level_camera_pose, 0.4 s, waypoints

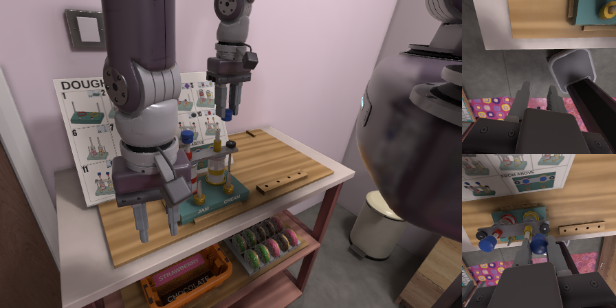R 3 196 571, 0 100 0, 80 0 61, 29. L -94 288 267, -1 100 0, 93 1 38, 33. Base. Camera 438, 3 49 87, 100 -7 0
R501549393500600500580500561029 L477572317499600500593501538033 B500500500

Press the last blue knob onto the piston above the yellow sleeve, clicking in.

R496545387499600500578500563000
